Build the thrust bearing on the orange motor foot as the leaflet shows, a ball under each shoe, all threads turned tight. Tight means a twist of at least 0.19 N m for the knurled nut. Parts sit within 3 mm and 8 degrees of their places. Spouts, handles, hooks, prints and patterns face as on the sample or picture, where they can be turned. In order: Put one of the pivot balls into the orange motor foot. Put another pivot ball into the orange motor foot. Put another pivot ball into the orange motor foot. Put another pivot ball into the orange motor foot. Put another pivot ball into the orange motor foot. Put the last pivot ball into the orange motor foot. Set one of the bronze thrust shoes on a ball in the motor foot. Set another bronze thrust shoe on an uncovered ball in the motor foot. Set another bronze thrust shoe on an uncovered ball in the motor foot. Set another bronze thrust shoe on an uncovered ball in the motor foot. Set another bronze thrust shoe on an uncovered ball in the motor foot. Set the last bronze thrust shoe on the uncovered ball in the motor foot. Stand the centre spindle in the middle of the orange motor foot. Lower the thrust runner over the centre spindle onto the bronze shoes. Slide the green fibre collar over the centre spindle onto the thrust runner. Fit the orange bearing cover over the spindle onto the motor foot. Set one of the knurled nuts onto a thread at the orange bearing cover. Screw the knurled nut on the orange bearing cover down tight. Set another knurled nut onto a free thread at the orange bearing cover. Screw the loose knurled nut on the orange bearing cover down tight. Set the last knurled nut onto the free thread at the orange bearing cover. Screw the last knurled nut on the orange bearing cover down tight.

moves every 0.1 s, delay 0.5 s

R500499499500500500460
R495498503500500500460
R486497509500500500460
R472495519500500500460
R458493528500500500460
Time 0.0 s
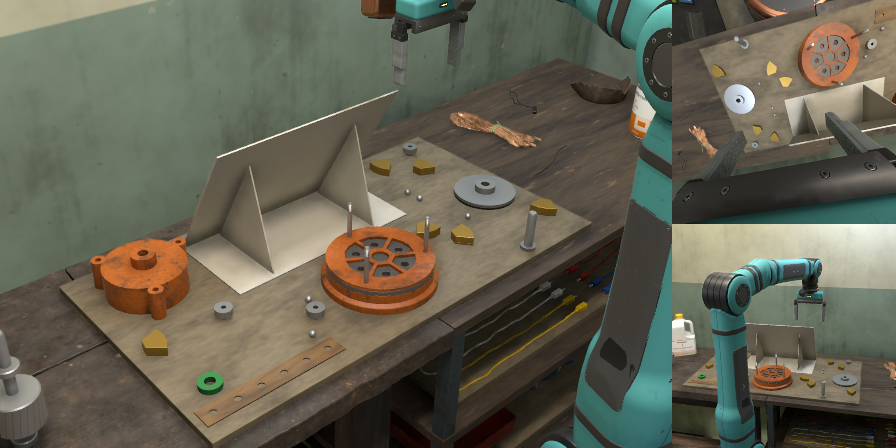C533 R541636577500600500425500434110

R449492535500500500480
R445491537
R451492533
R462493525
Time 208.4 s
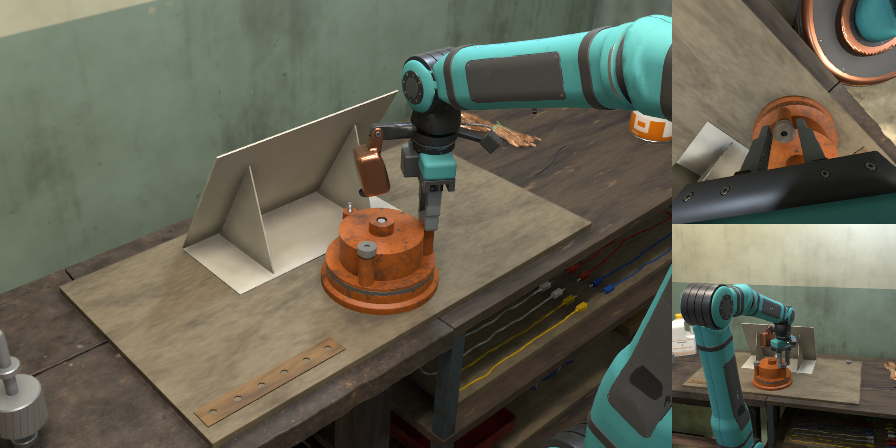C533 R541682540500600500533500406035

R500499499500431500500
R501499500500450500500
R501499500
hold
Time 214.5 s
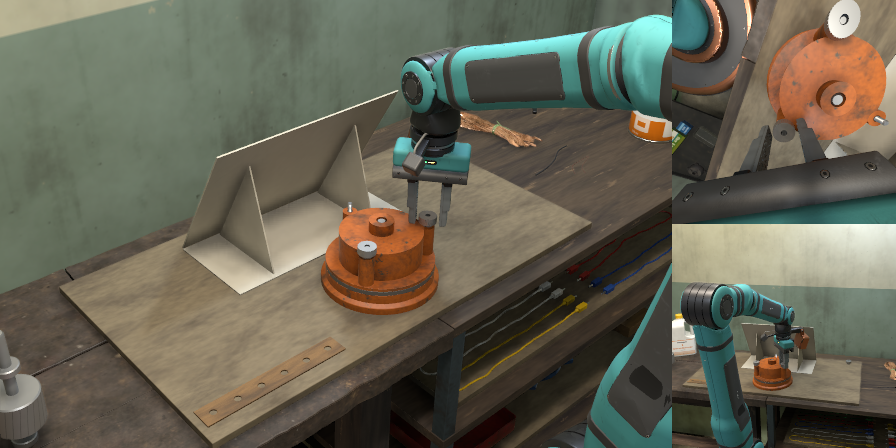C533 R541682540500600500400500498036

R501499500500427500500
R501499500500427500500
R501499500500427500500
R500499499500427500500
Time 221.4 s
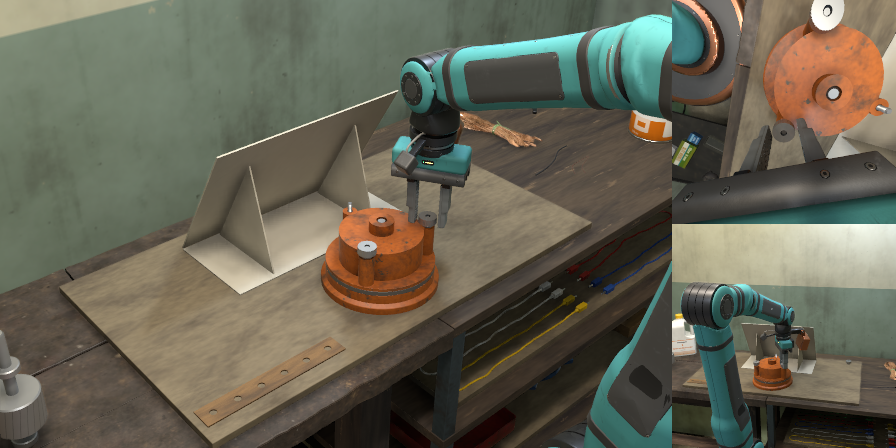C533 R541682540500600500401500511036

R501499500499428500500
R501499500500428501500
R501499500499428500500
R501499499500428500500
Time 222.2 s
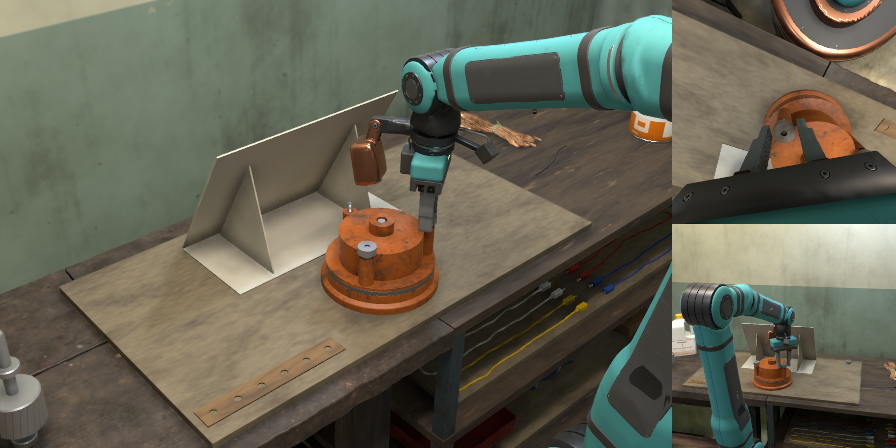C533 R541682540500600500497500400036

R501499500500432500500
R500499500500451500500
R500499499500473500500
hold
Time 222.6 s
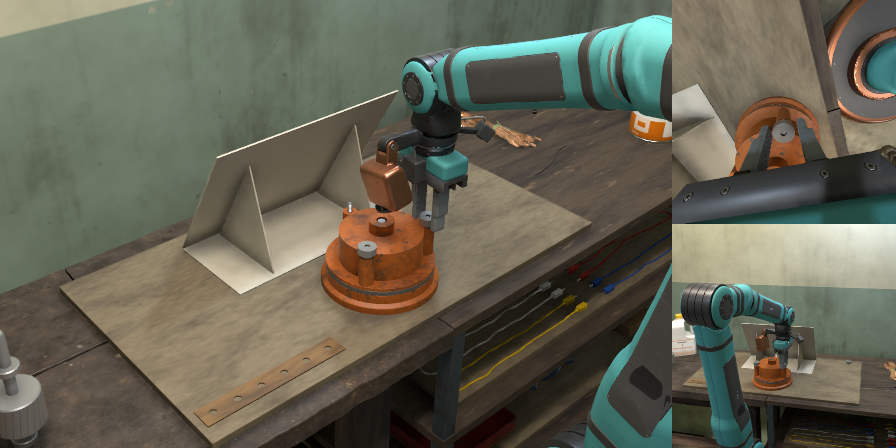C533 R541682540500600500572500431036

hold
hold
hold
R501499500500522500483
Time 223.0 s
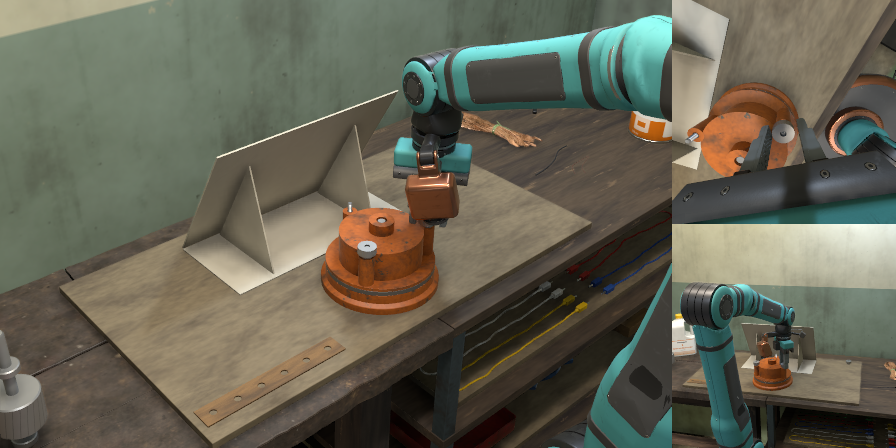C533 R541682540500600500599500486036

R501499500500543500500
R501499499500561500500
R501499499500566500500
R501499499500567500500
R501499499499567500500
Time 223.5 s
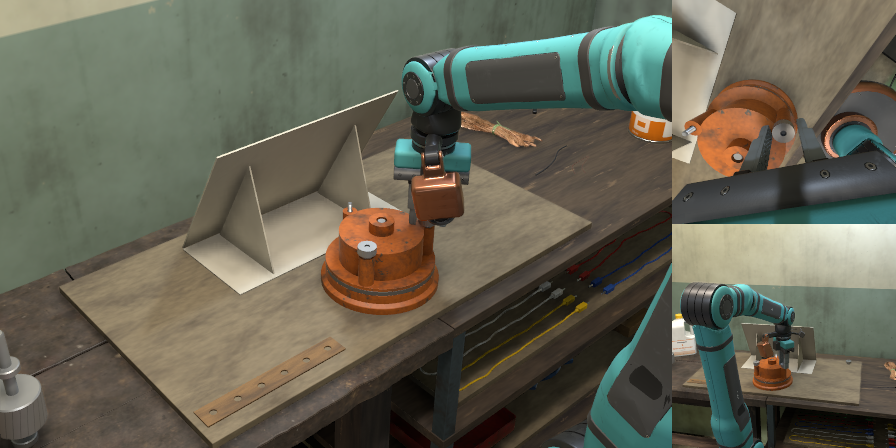C533 R541682540500600500599500488034

R501499499499567500500
R501499499499567500500
R501499499500567500500
R501499499500567500500
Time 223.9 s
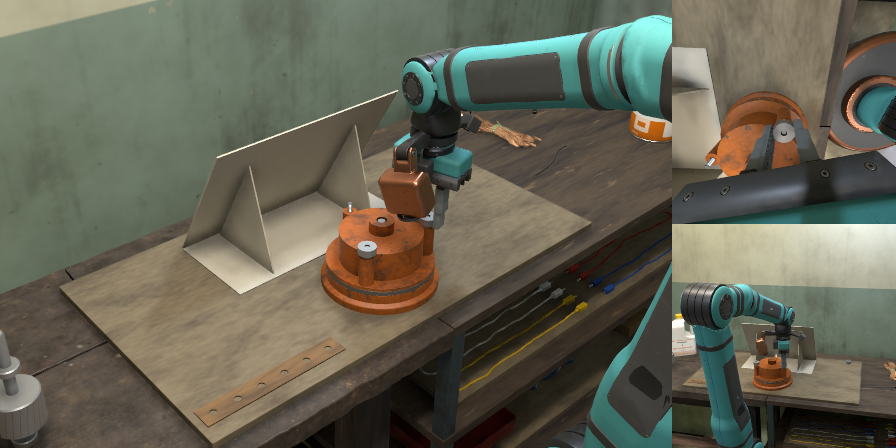C533 R541682540500600500572500430027

R501499499500567500500
R500499500500567500500
R500499500500567500500
R500499500500567501500
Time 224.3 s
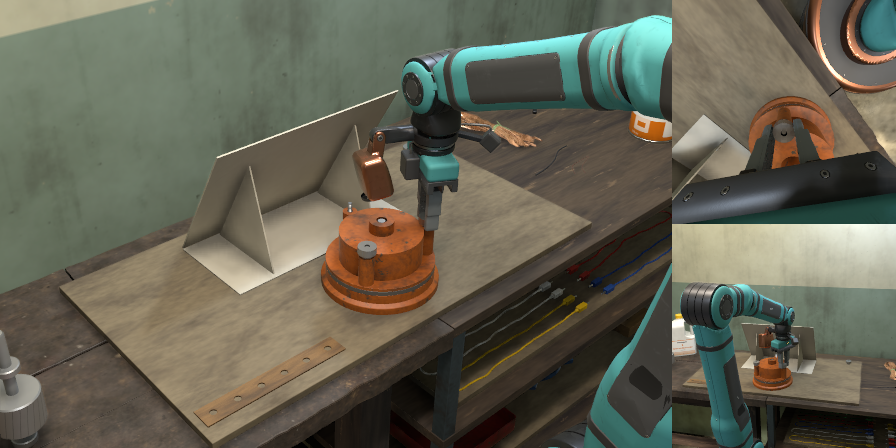C533 R541682540500600500503500400027

R500499500500567501500
R500499500500566501500
R500499500500566500500
R500499500500567500500
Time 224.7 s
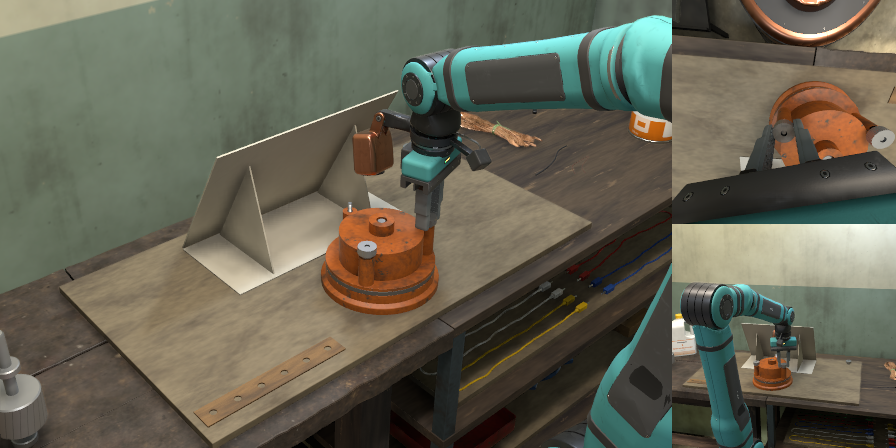C533 R541683540500600500433500426027

R500499500500567500500
R501499500500567500500
R501499500501567500500
R501499500501565500500
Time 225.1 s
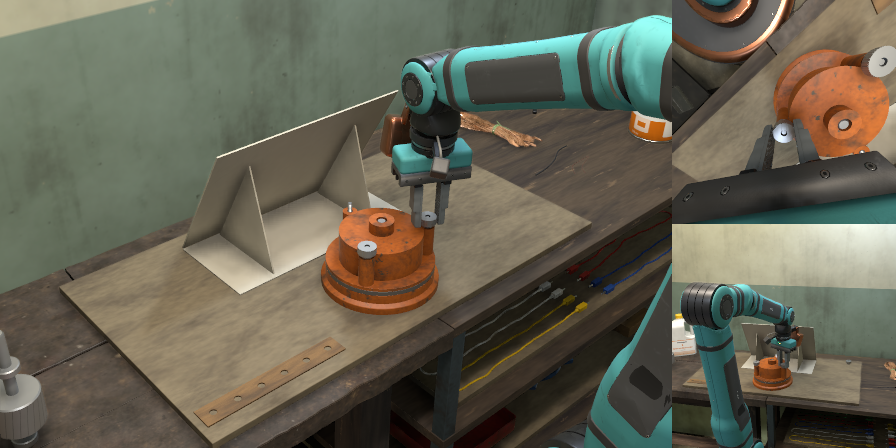C533 R541683540500600500400500493027

R501499500501559500500
R501499500501550500500
R501499500501540500500
R501499500500531500500
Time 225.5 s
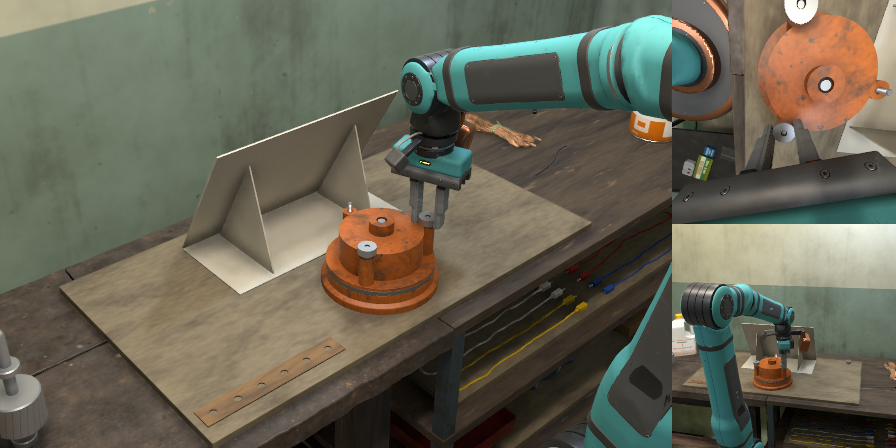C533 R541683540500600500423500564027

R501499500500522500500
R501499500500516500500
R500499500500512500500
R500499500500509500500
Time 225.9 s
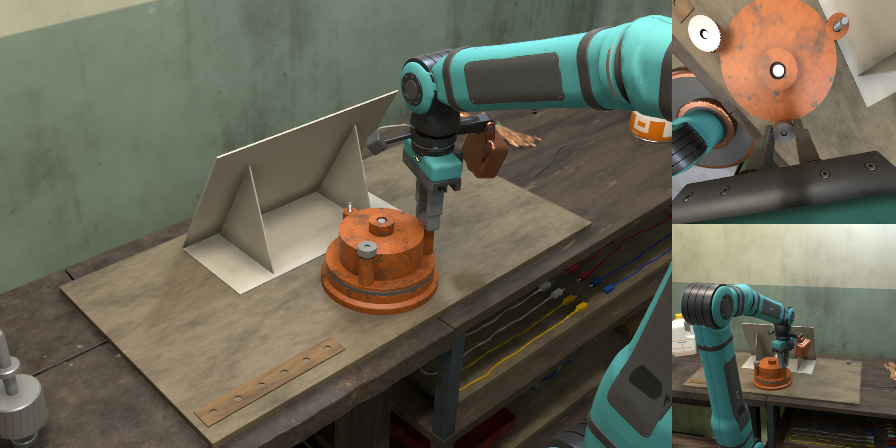C533 R541683540500600500478500598027

hold
hold
hold
R500499500501502500512
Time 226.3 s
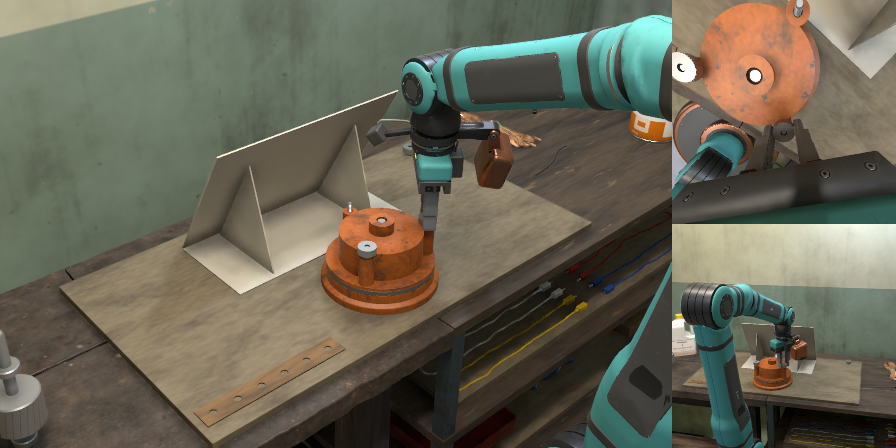C533 R541683540500600500502500600027

hold
hold
hold
hold
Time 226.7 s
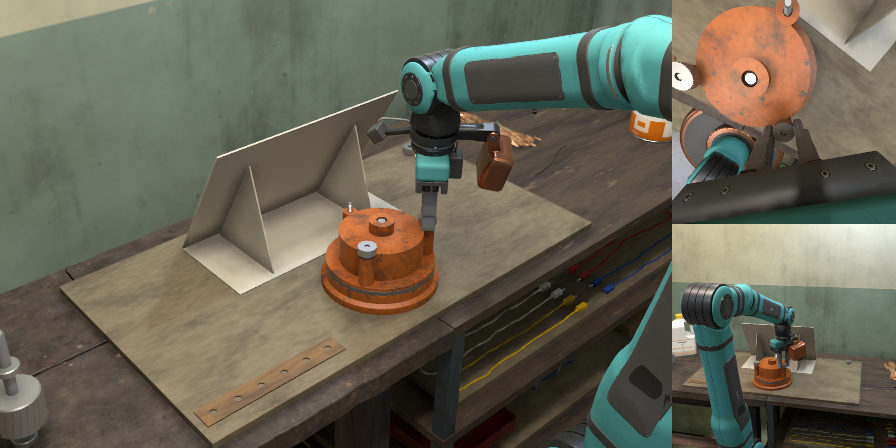C533 R541683540501600500507500600027

hold
R501488500500499500500
R501478501500497500500
R504469508500490500500
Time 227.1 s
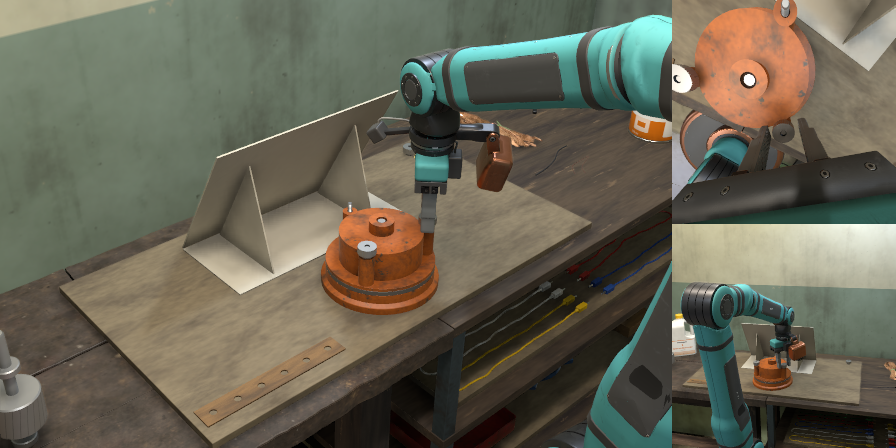C533 R541683540501600500508500600039

R507468517500483500500
R511472528500477500500
R512478535500475500500
R513484539500475500500
R512487541500475500500
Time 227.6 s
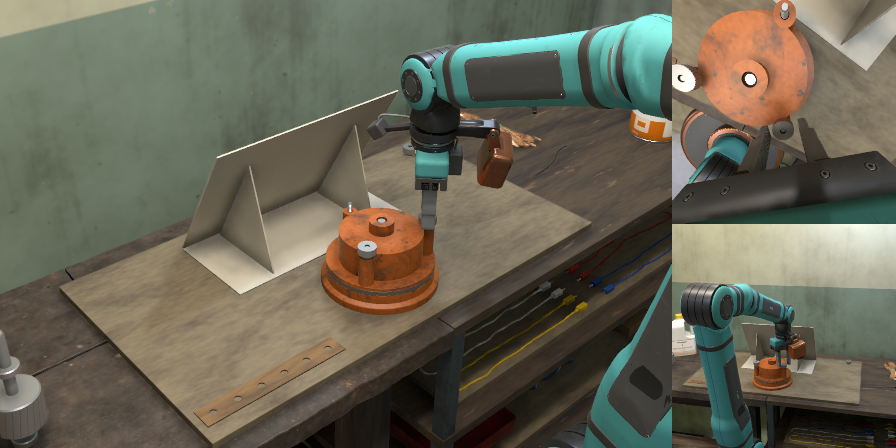C533 R541679540501600500507500600039

R511490542500475500500
R509492543500475500500
R508494544500475500500
R507495545501476500500
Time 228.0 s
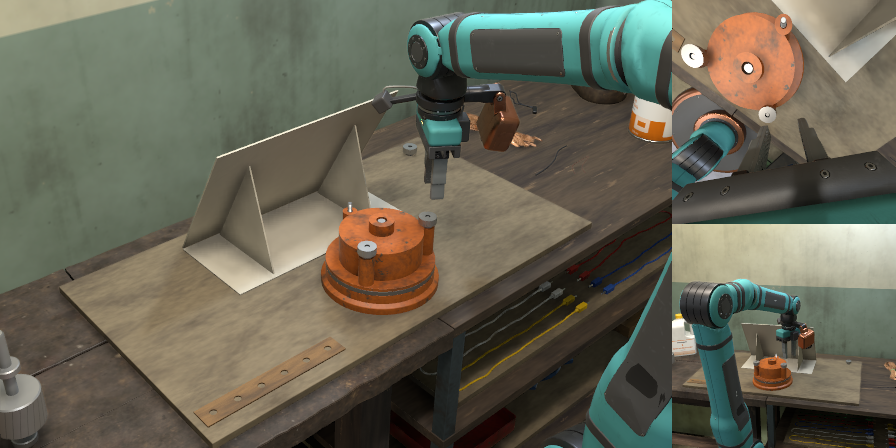C533 R544670550500600500482500598039

R506497544501476500500
R505497544501476500500
R504497544500475500500
R503498545500475500500
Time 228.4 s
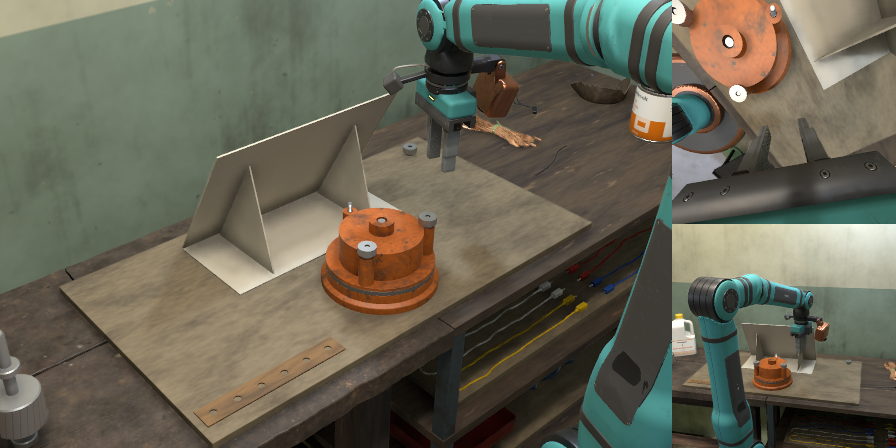C533 R547667564500600500454500589039

R502499545500475500500
R501499544501475500500
R500500544501475500500
R499501544501475500500
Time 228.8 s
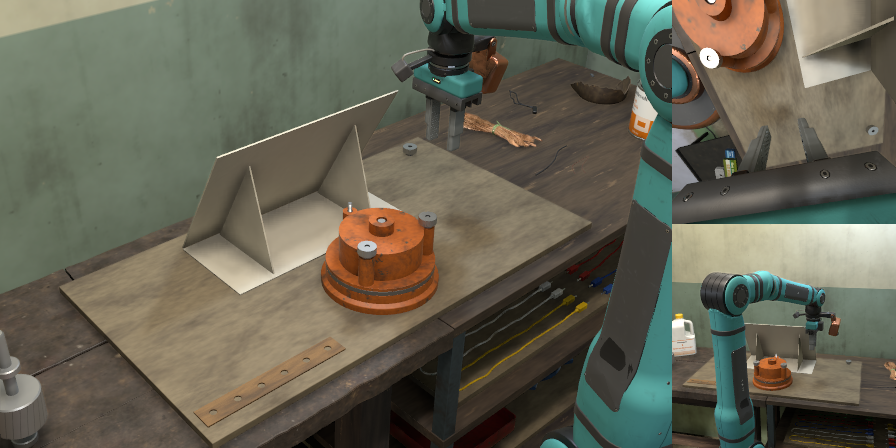C533 R549666579500600500431500573039

R498502544500475500500
R497503544500475500500
R497505543500475500500
R496507543501476500500
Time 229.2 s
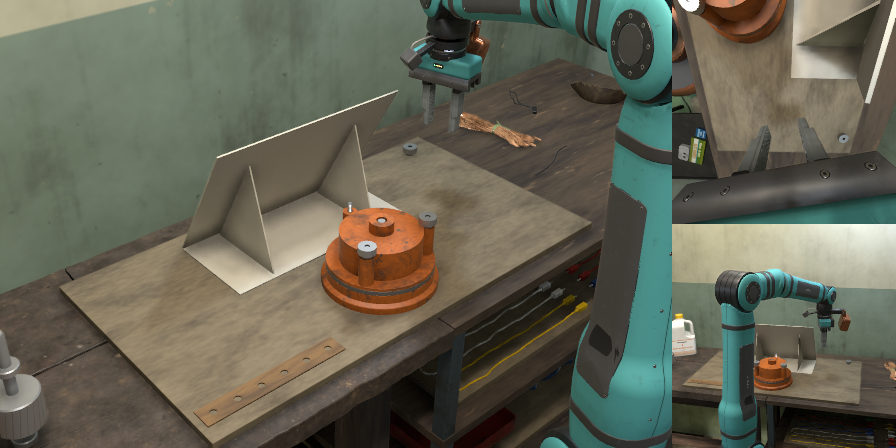C533 R549666594500600500413500550039

R495509542501476500500
R493511542501476500500
R492515540500475500500
R491518539500475500500
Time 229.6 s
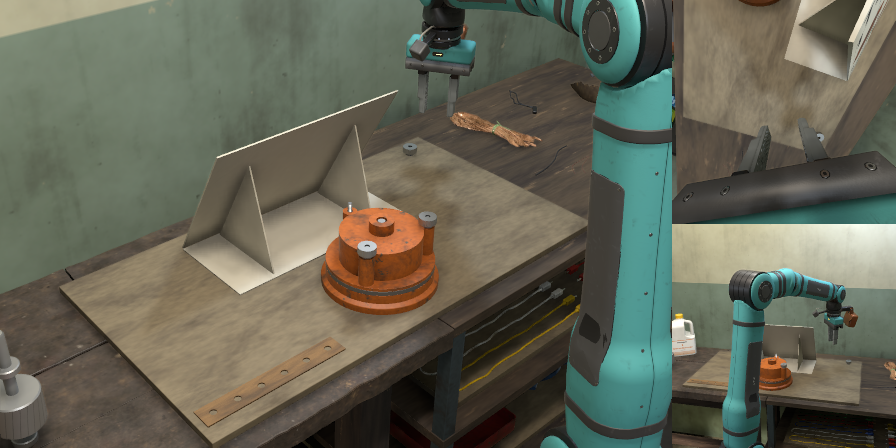C533 R548667609500600499403500523039

R491522536500475500500
R491526533501475500500
R491531528501475500500
R492535523501475500500
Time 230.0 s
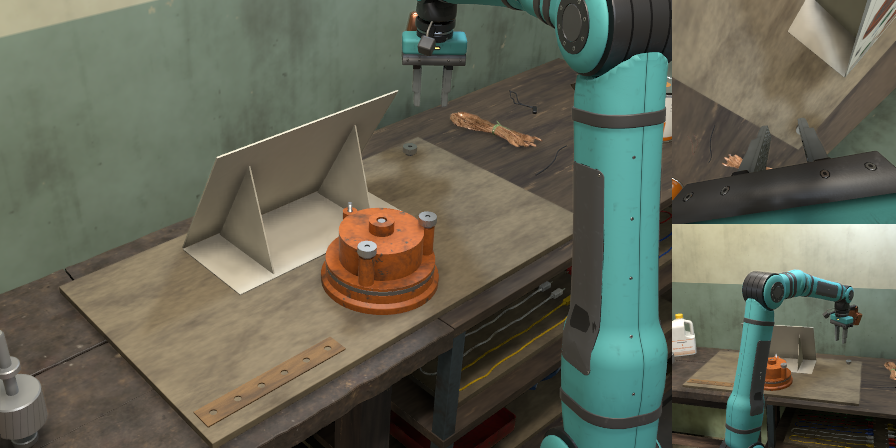C533 R546670623500600500400500495039

R493538517500476500500
R495538512500477500500
R497533506500481500500
R499523503501486501500
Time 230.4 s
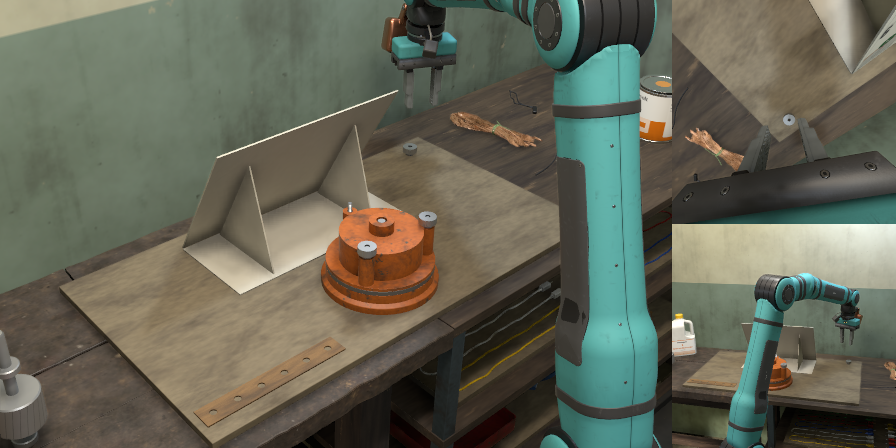C533 R543678636501600500406500466039

R500513500501492501500
hold
R500501499500499500500
hold
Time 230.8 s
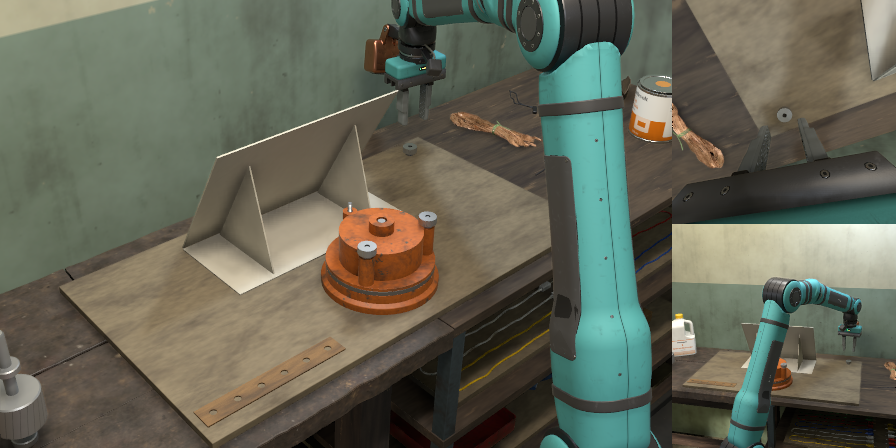C533 R541691642501600500419500442039

hold
hold
hold
hold
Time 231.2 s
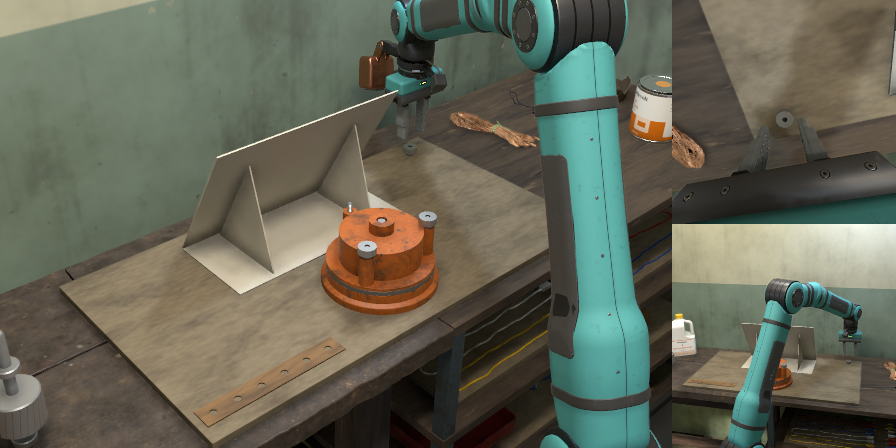C533 R541696642500600500425500434039

R499497498
hold
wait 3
R500506499500500500503
R500514499
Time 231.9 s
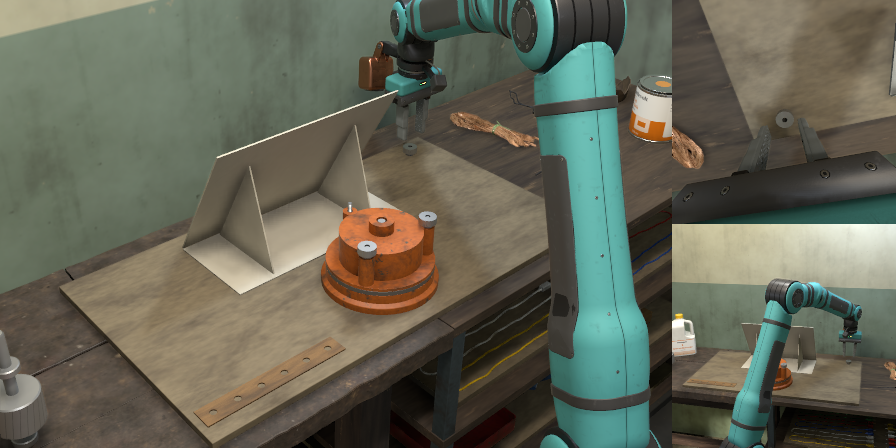C533 R541696642500600500425500434039

R500521499500499500500
R500522499
R500518499
R500513498
hold
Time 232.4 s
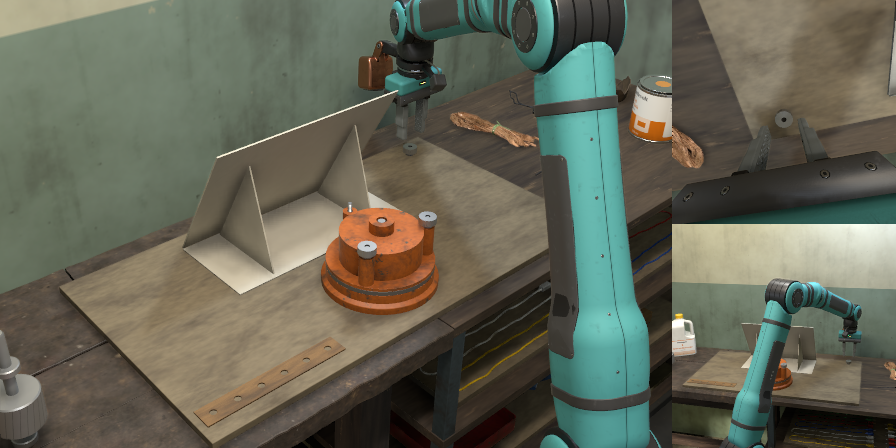C533 R541697642500600500425500434042

hold
R500499499
hold
hold
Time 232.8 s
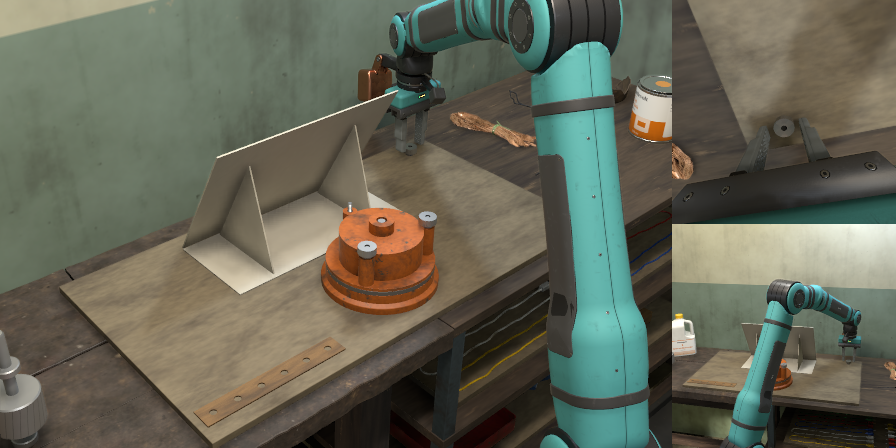C533 R541704642500600500425500434042

R500499499500500500460
R500499499500500500460
R500499499500500500469
hold
R500492499
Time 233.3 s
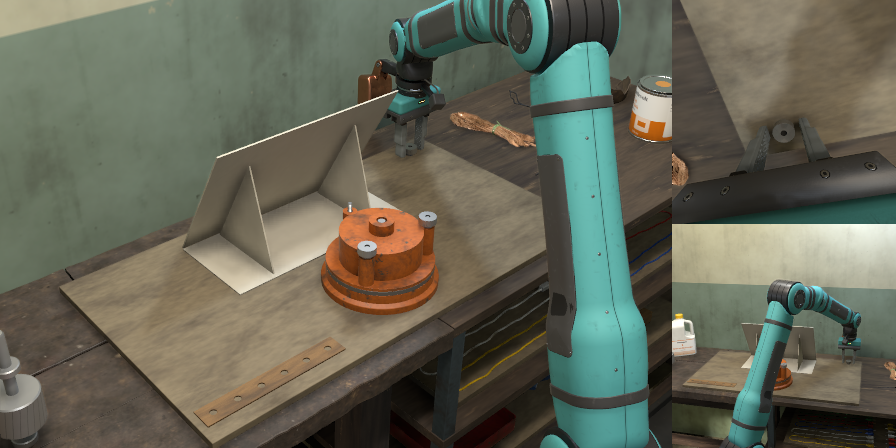C533 R541706642500600500425500434042

R501482498500497500500
R509469494501492500500
R523459486501485500500
R536458476500480500500
R545462467500477500500
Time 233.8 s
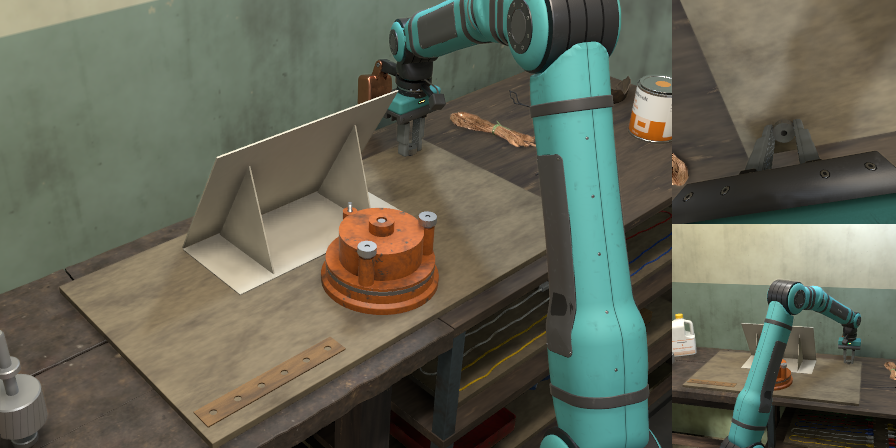C533 R541706642500600500425500434027

R547469461500476500500
R546475455500476500500
R542479449500476500500
R537482444500476499500
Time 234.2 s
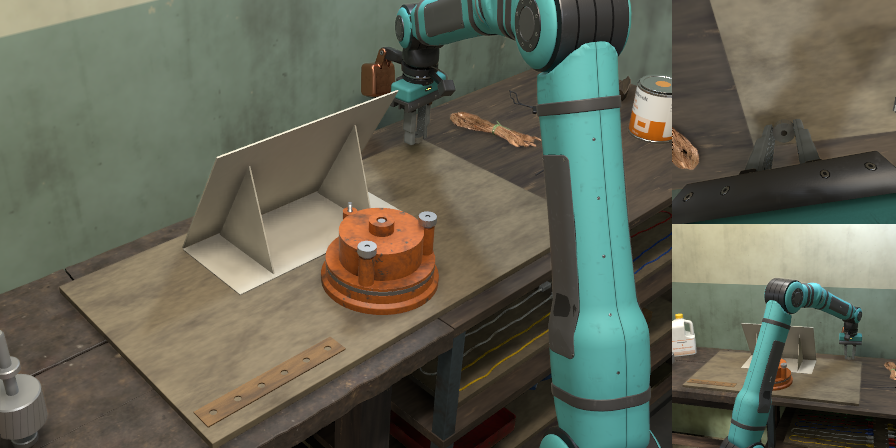C533 R547695639500600501435500424027

R530483440500476499500
R523485436499476499500
R516486434499476500500
R508488432499476500500
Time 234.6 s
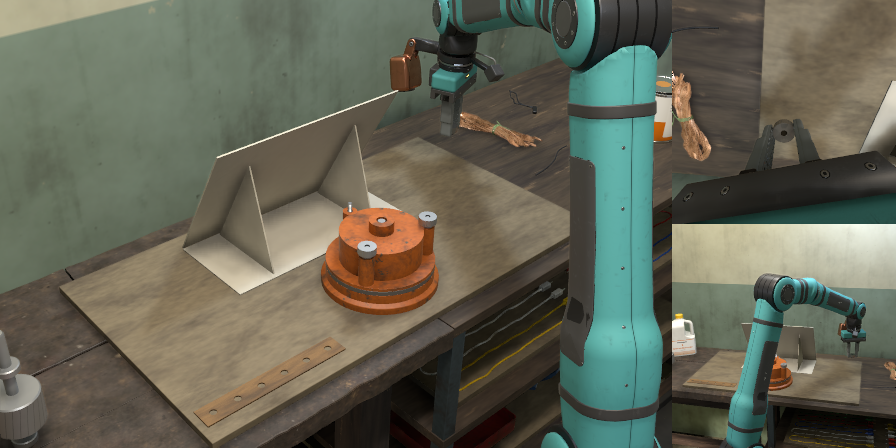C533 R562686625499600501458500409027

R499489432500476500500
R491490432500476500500
R484491433500476500500
R477491435499475500500
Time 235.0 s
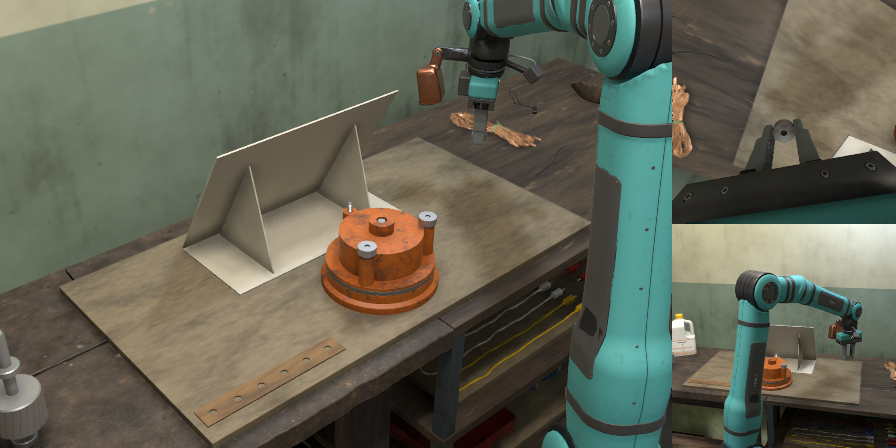C533 R571681605500600501485501401027

R469492438499475500500
R462492443499476500500
R456493448499476500500
R450494453500476500500
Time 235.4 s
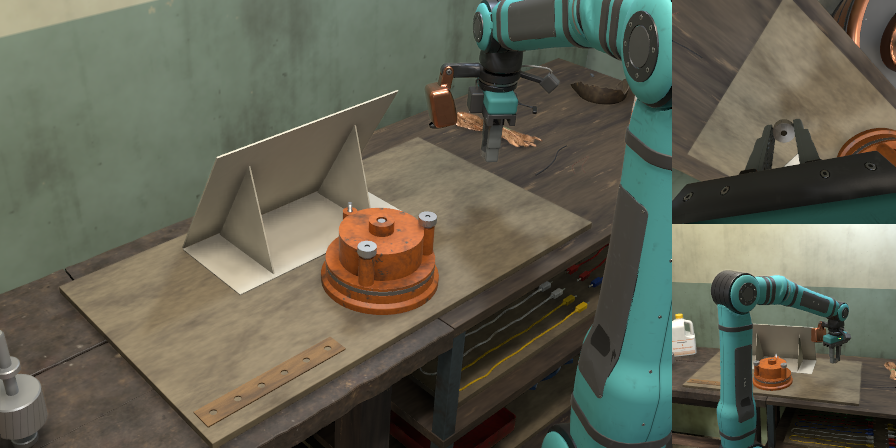C533 R570678583500600501513501401027

R444495459500475501500
R440496466500476501500
R436496474499476501500
R433497482499476501500
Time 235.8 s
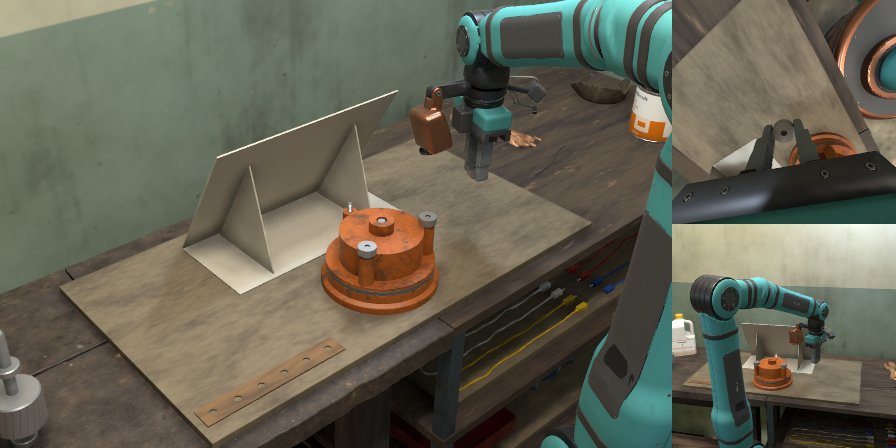C533 R559676564500600500540500408027

R431498490499476501500
R431500496499476501500
R439502501500478501500
R452504503500483501500
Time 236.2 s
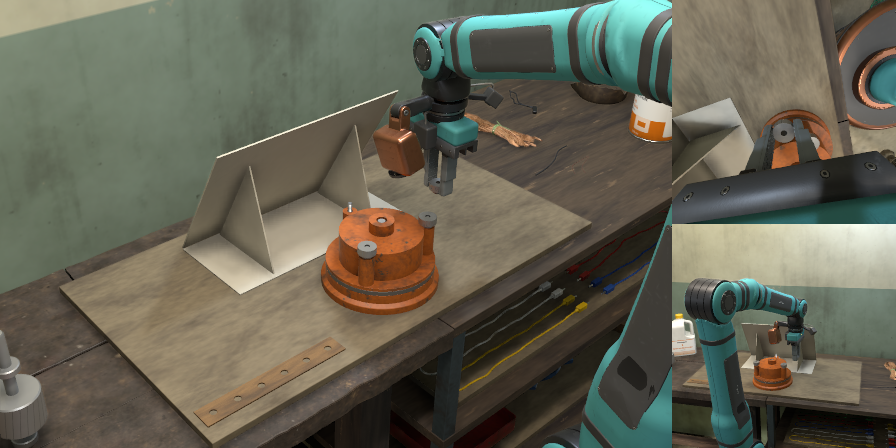C533 R540675551500600501564500423027

R469504503500489501500
R484502502
hold
hold
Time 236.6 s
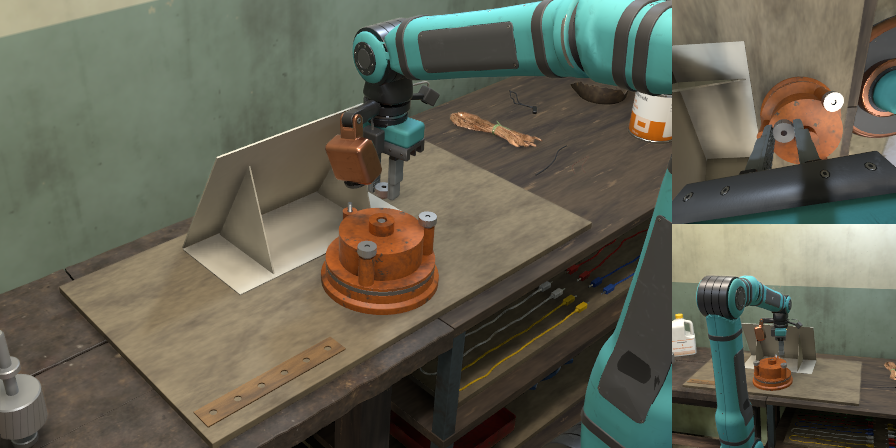C533 R519675549500600500582500443027

R500499500
hold
R500499500
hold
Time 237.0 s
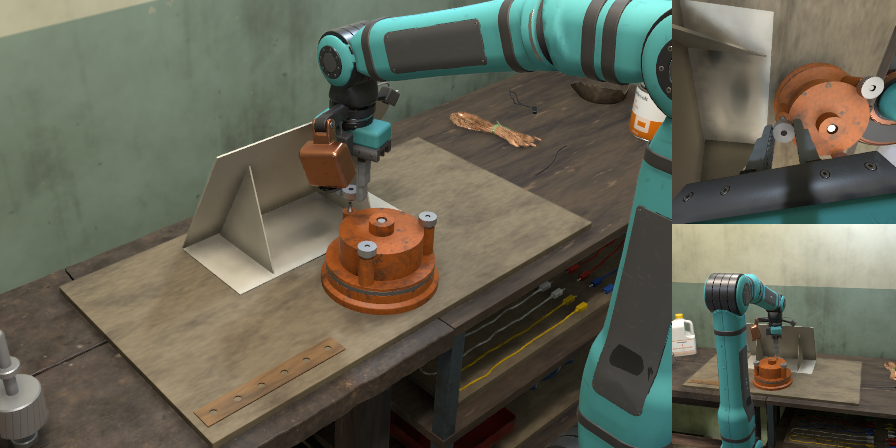C533 R511676550500600500587500452027

hold
R501499500
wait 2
R501502500
R501505500
R501508500
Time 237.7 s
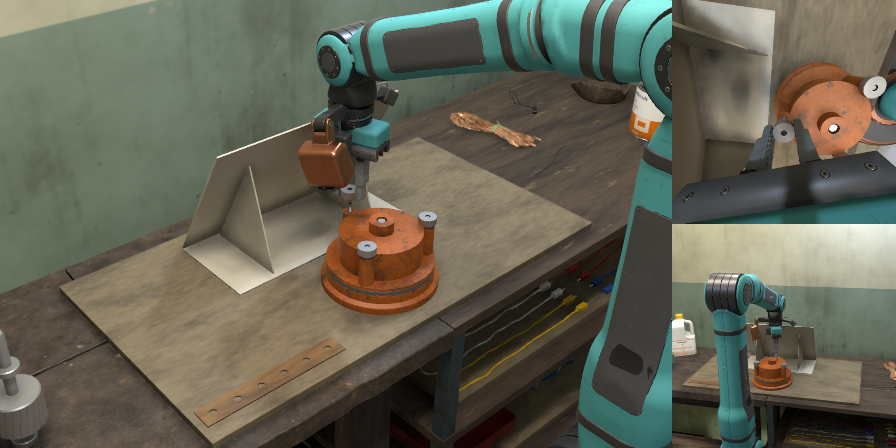C533 R510676550500600500587500451027

R501508500
R500507500
R500506500501500500500
R500505499
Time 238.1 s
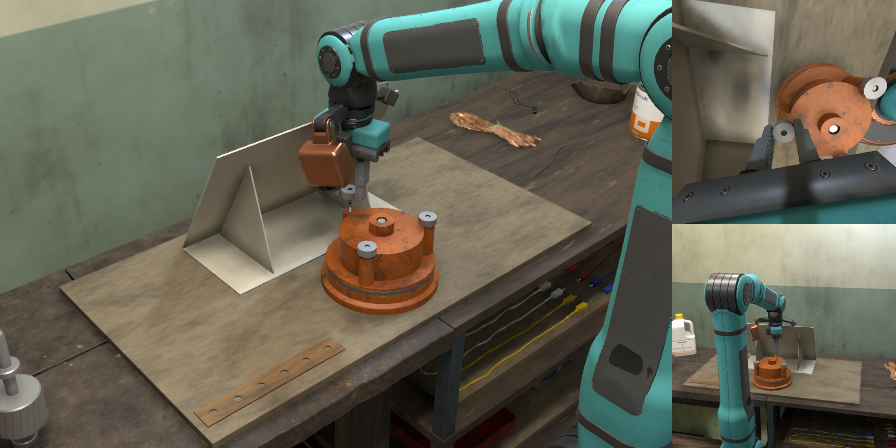C533 R511677550500600500587500451027

R501504499
hold
hold
hold
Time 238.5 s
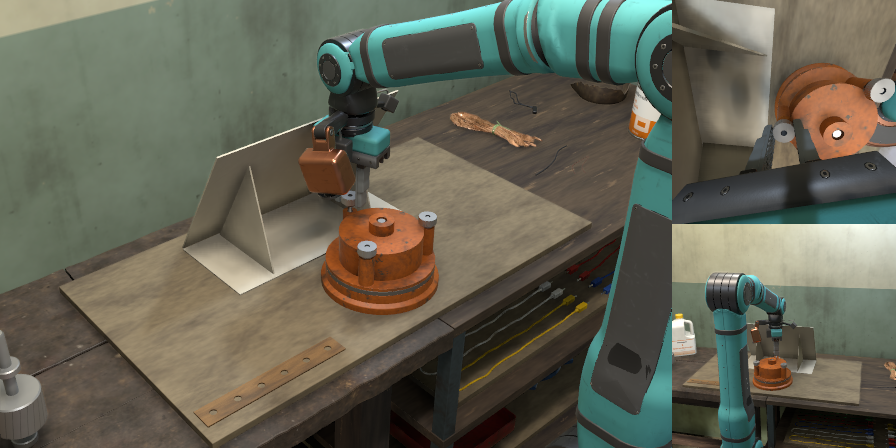C533 R511680550500600500587500451027

hold
R500498500500517500500
R500498500500534500500
R500498500500549500500
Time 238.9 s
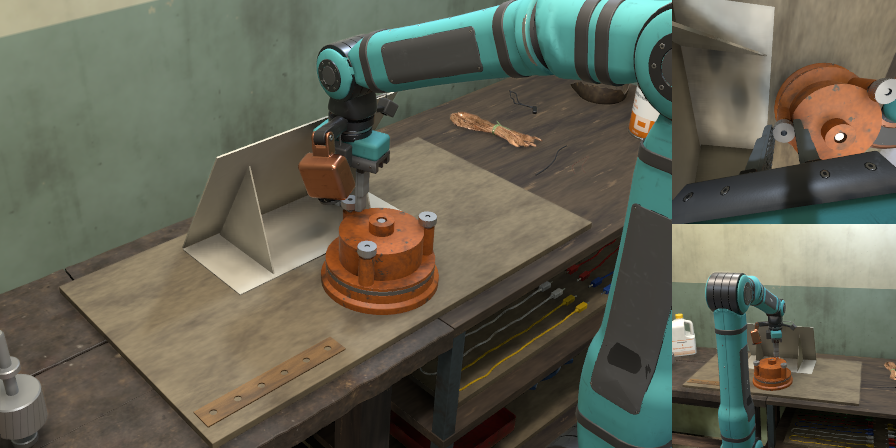C533 R511682550500600500587500451027

R500498500500550500500
R500498500500537500500
hold
R500498500500507500500
hold
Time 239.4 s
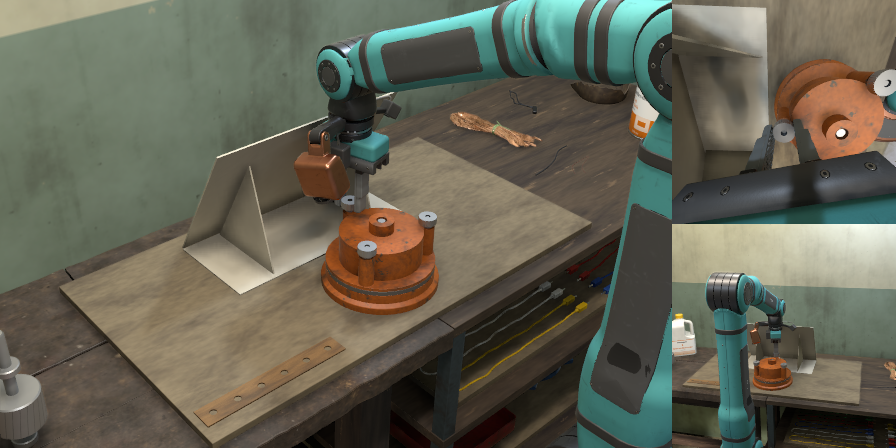C533 R511682550500600500575500434027

hold
hold
R500498500500481500510
R500498500500461500508
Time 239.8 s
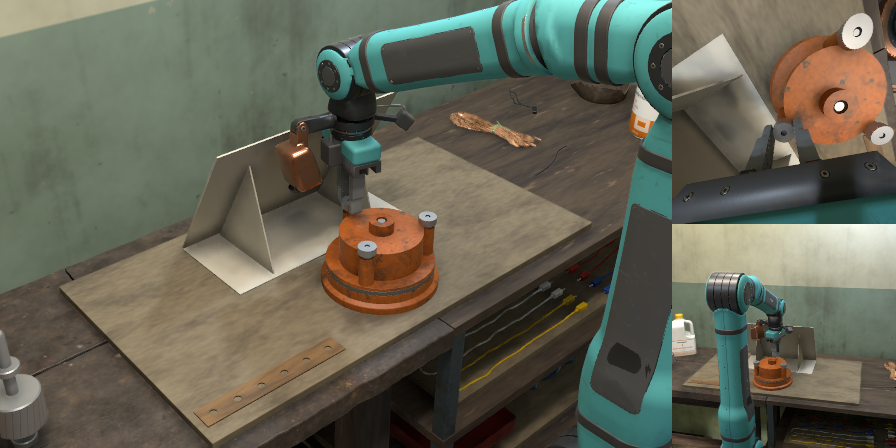C533 R511682550500600500544500410027

R500498500500445500500
R501499499500441500500
R501499499500440500500
R501499499500444500500
